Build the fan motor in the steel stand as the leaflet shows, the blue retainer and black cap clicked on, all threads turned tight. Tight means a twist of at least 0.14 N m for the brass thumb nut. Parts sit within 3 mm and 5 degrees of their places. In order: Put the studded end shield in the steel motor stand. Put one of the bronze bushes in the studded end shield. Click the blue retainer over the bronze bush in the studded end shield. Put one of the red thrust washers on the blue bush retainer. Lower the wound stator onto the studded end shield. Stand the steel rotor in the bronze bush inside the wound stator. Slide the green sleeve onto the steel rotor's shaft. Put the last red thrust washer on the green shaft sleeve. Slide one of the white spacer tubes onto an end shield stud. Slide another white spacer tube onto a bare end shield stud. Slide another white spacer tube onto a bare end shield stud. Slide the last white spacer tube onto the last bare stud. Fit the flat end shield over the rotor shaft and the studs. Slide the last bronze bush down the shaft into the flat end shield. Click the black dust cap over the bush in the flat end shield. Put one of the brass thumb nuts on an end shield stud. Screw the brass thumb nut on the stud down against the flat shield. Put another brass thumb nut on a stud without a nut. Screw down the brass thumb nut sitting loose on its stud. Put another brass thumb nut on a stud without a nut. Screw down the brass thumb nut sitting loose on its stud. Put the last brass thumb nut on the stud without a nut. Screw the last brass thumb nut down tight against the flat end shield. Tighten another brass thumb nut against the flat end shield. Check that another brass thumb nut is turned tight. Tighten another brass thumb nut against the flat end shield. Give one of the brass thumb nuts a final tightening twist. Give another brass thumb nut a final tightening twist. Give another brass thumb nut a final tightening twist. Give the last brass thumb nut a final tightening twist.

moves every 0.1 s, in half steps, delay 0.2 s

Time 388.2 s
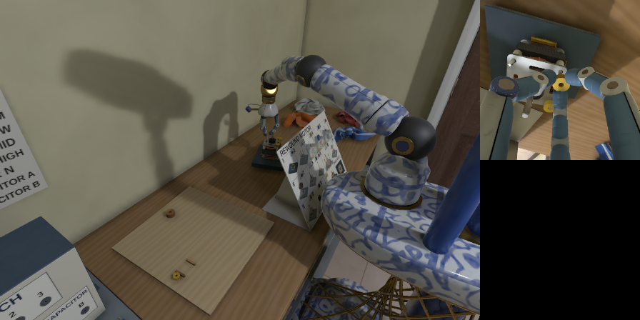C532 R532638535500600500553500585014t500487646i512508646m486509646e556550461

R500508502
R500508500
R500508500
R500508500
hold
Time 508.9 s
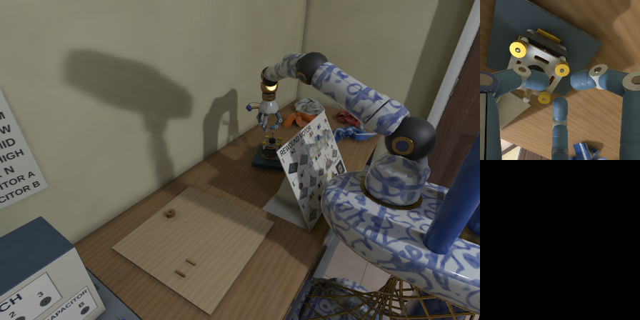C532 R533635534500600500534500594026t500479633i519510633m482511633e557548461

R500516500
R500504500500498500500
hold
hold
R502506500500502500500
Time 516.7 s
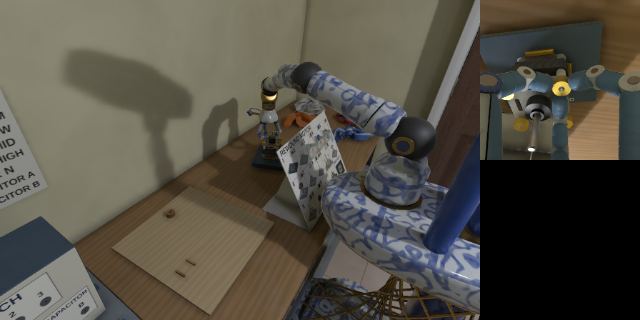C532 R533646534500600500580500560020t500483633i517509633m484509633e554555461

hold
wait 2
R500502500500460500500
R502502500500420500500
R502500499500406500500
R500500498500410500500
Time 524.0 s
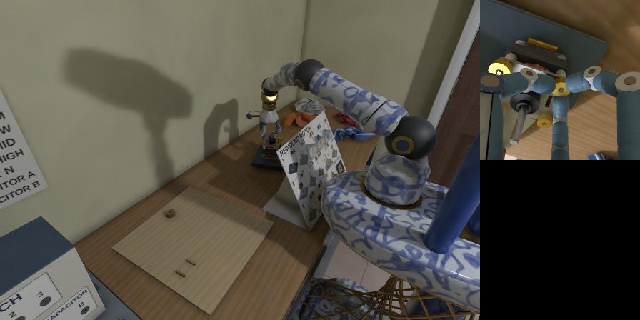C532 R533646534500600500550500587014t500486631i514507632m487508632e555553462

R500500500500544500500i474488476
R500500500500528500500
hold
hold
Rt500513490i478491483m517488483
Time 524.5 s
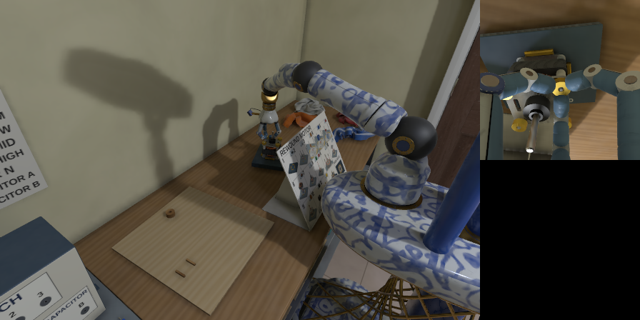C532 R533646534500600500579500561014t500486631i515506632m489509632e554554461

Rt500505497i491496495m507495495
Rt500499500i500500501m500501500
Ri501501500m499501500
Rt500498500i502501500m498501500
Rt500497500i502502500m498501500
Rt500495500i504502500m496502500
Ri503502500
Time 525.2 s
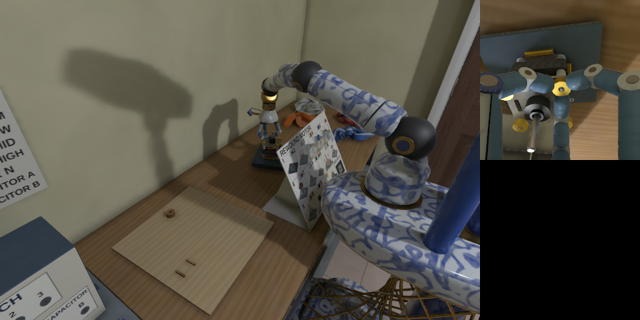C532 R533646534500600500580500560017t500484632i517507633m487510632e554554461

Ri501502500m497501500
Rt500499501i499502500m498500500
R500498500500494500500m498499500e495506497
R500500500500460500500e500502500
R500502500500424500500
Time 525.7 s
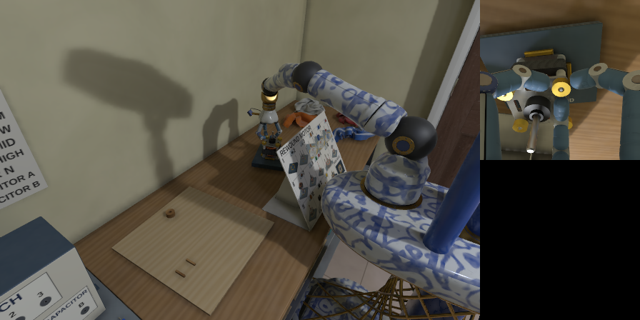C532 R533646534500600500580500560025t500479632i519510633m483512632e554554461

R502500500500408500500
R500500500500412498500
R500498500500446498500
R500498500498482500500
hold
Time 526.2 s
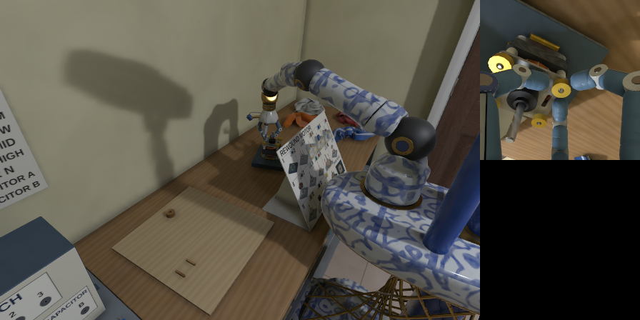C532 R533646534500600501527499596026t500479633i519510633m482511632e556553462

R500500500500500500500
hold
Rt500503500i497499500m502499500
Rt500505500i496498500m504498500
Rt500505500i496498500
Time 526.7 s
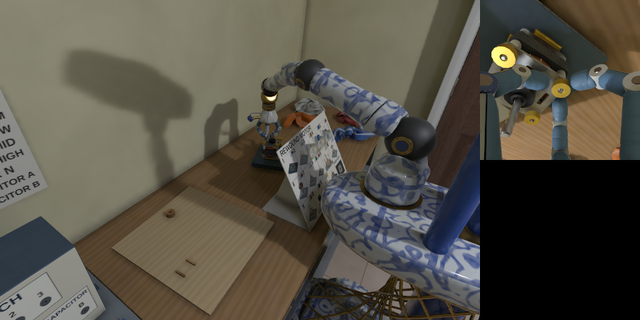C532 R533646534500600500519500598026t500479633i519510633m482511632e556553462

Rt500504500i496497500m504497500
Rt500504500i499500500m504497500
Rt500499500i499499499m501500500
Rt500506495i489494492m510494492
Rt500512490i481489485m517490485
Rt500513490i481489484m518489484
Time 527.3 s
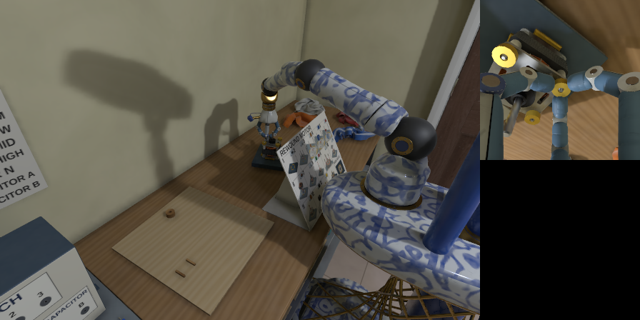C532 R533646534500600500519500598016t500485633i515508633m486508633e556553462

Rt500512491i482490485m517490485
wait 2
R500498498500516500500
R500498498500532500500
R500498498500534500500t500513491i480490484m518489485
R500498498500530500500t500515489i477490481m520487481
R500498498500522500500t500516488i474489478m521485479
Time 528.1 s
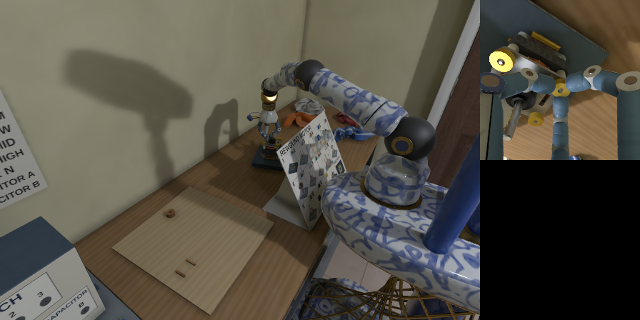C532 R533646535500600500531500595014t500486631i515507632m488509632e556554462

R499500498500514500500t500517487i473489476m522484477
R498500500500510500500
R500500500500510500500m522483477
R500500500500510500500
R500500498500508500500
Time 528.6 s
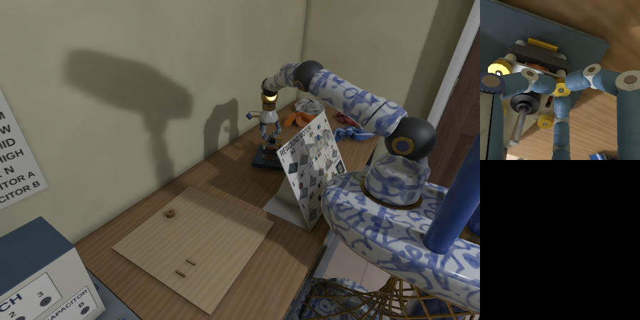C532 R533646534500600500547500588014t500487631i515506632m488510632e555554462

R500500498500508500500i472490476m521483477
R498500500500510500500
R500500500500510500500
R500500498500510500500
R500500498500510500500
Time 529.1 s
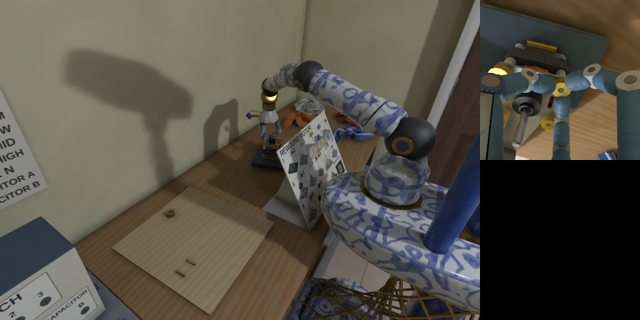C532 R533646534500600500553500585014t500487631i515506632m488510632e555554462

R500500500500508500500i471491476m521482477
R500500500500508500500
R500500498500510500500
R500500498500510500500
R500500498500510500500
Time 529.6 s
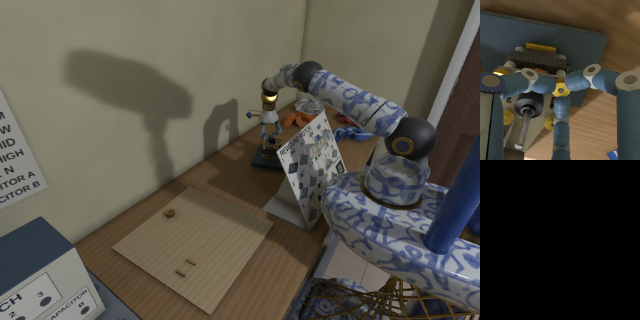C532 R533646534500600500560500580014t500486631i515506632m488510632e555554462

R500500498500510500500i471492475m521481476
R500500500500510500500
R500500500500508500500
R500500498500508500500
R500500498500510500500
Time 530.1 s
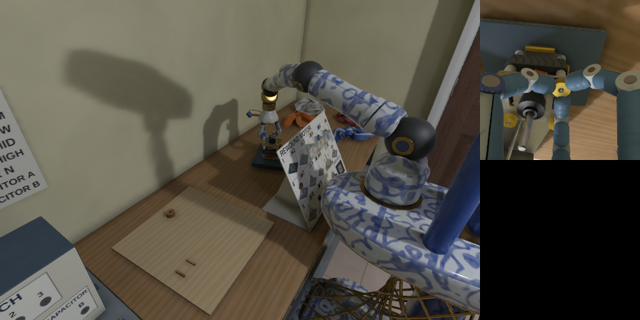C532 R533646534500600500567500575014t500486631i515506632m488510632e555554461

R500500498500510500500i470493475m520480476
R500500498500510500500
R500500498500510500500
R500500498500510500500
R500500498500510500500
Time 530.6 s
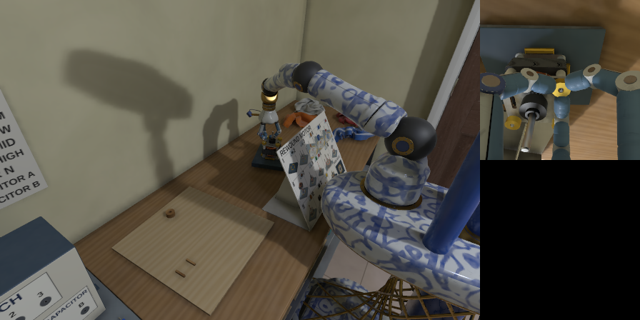C532 R533646534500600500572500569014t500486631i515506632m488510632e554554461

R500500498500510500500
R500500498500510500500i470494475m520479476
R500500498500510500500
R500500498500510500500
hold
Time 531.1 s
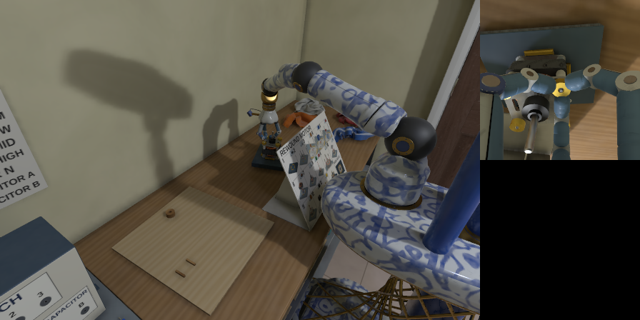C532 R533646534500600500577500564014t500486631i515506632m488510632e554555461

Ri469495475
hold
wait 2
Rt500509494i482495488m513489489
Rt500501500i500499500m501500500
Rt500499500i501500500m499500500
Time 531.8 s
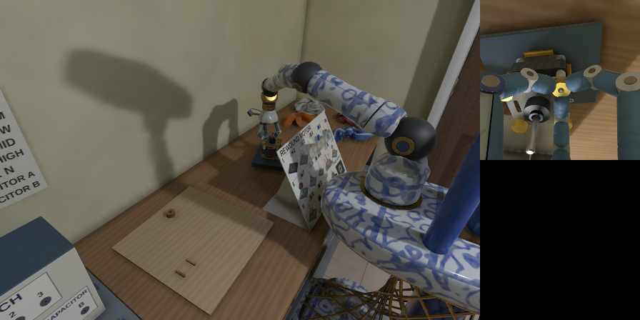C532 R533646535500600500579500561014t500487631i515507632m488509632e554555461

Rt500498500i501501500m498501500
R500500500t500497500i501501500m498500500
Rt500497500i501501500m497501500
Rt500496500i503502500m496502500
Rm497501500
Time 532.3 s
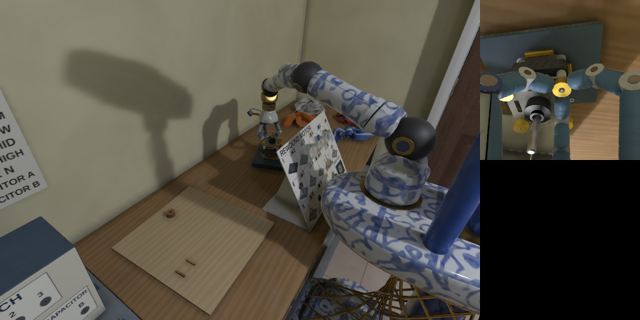C532 R533646534500600500580500560019t500484632i518507633m486511632e554555461

Ri501501500
Rt500499500i499501499m499499500
Rm499499500
Rt500499501i499501500
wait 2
R500480500500494500500
R500462500500488500500
R502460499498478500500
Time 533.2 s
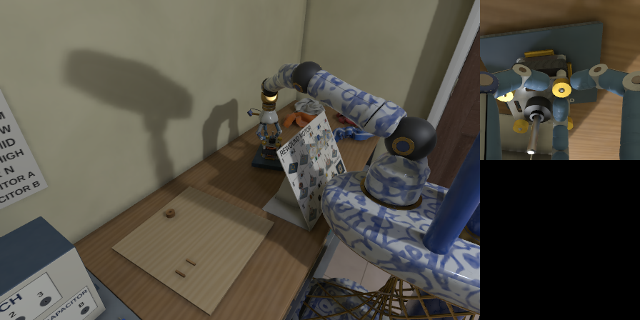C532 R533646534500600500580500560026t500479633i519510633m482511632e554555461

R502464499498468500500
R504466499500464500500e501480494
R507466498500464500500
R509468496500464498500
R515470496500464498500
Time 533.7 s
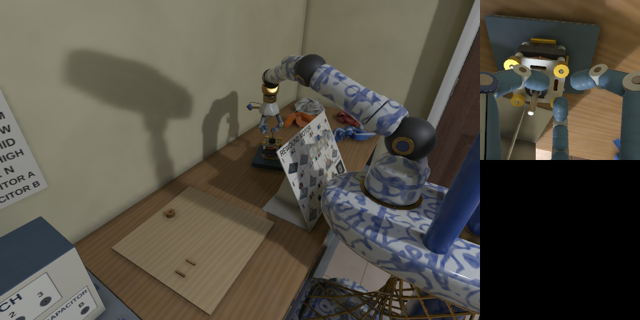C532 R534637534500600500566500575026t500479633i519510633m482511632e555549460

R520476493498464500500
R527480492498464500500
R531488491500462500500
R531498489500462500500
R531508491498464500500
